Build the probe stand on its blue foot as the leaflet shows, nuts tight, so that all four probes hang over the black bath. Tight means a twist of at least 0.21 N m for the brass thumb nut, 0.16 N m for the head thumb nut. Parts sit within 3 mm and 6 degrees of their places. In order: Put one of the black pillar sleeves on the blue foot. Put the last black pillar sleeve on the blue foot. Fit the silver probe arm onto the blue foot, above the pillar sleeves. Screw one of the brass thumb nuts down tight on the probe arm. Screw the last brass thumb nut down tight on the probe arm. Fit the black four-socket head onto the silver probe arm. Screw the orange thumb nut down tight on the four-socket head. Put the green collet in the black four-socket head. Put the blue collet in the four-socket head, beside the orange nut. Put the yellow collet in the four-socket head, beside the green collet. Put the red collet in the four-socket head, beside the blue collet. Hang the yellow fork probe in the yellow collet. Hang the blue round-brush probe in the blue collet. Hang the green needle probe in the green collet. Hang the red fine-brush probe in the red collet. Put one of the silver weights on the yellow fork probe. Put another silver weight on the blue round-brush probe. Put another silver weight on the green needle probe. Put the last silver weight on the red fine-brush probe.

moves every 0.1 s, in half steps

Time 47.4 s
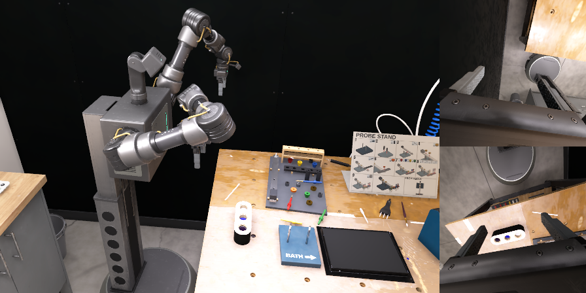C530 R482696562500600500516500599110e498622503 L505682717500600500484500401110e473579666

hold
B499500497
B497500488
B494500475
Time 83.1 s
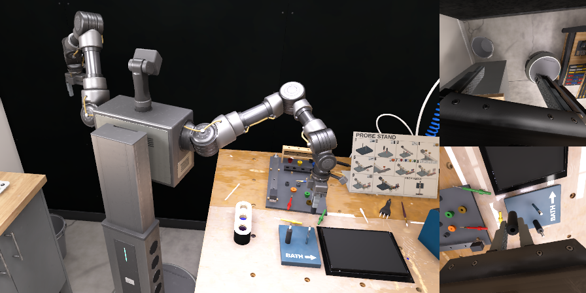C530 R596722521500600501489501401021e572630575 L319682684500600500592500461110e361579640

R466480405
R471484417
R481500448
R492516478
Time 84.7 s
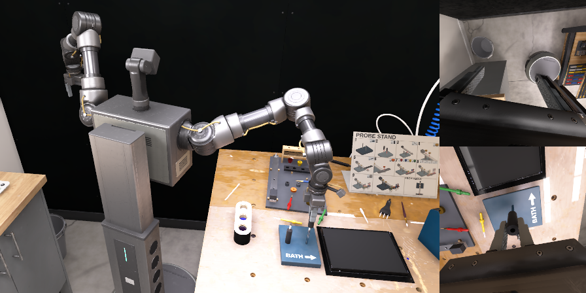C530 R591725507502600499491499400022e577632561 L317683684501600500592499461110e360578640

R503592500
R509574498
R506556500
R501542502
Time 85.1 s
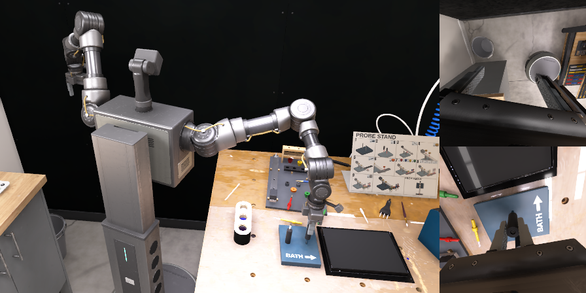C530 R592742507499600500490500400021e579640558 L319682684500600500592500461110e361579640

R500536500
R501530502
R503524500
R500512500
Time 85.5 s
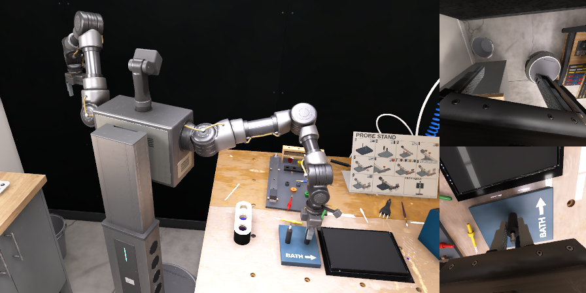C530 R592748507499600500490500400021e580644557 L319682683500600500592500461110e361579640

hold
hold
hold
R501504502
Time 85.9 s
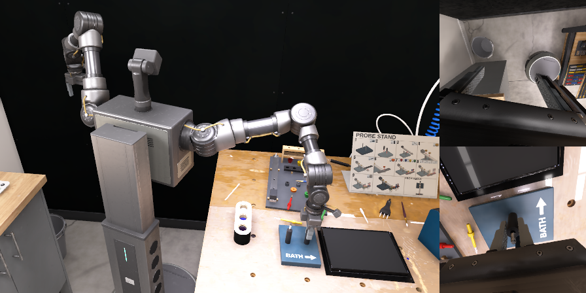C530 R591748507500600500491500400021e580644557 L319682684500600500592500461110e361579640

R501508502
hold
hold
hold
R500500500500500500514
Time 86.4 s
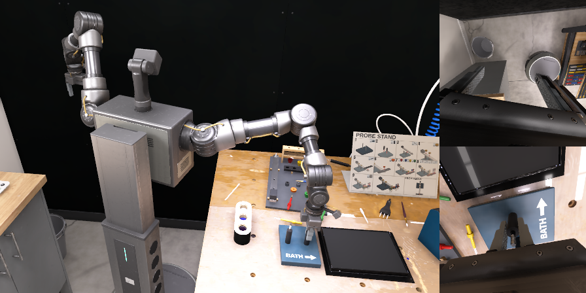C530 R592749507500600500491500400021e581645557 L319682684500600500592500461110e361579640

R500500500500500500512
hold
hold
R500490500
